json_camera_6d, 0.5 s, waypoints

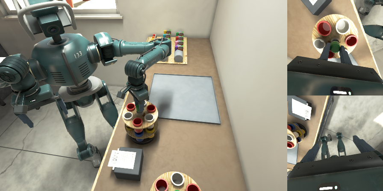R -349 79 593, 6 72 69, -88 36 -30, 110. L -20 50 758, 7 72 69, -53 -56 64, 31. Base. Camera 777, -6 -72 -69
{"right": {"position": [-0.349, 0.079, 0.593], "rotation": [0.463, 0.589, -0.662, -0.884, 0.361, -0.297], "gripper": 0.110}, "left": {"position": [-0.020, 0.050, 0.758], "rotation": [-0.847, 0.408, -0.341, -0.527, -0.564, 0.635], "gripper": 0.031}, "base": [0.000, 0.000, 0.000]}

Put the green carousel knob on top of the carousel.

{"right": {"position": [-0.349, 0.079, 0.593], "rotation": [0.463, 0.589, -0.662, -0.884, 0.361, -0.297], "gripper": 0.110}, "left": {"position": [-0.021, 0.054, 0.761], "rotation": [-0.860, 0.393, -0.325, -0.505, -0.573, 0.645], "gripper": 0.020}, "base": [0.000, 0.000, 0.000]}
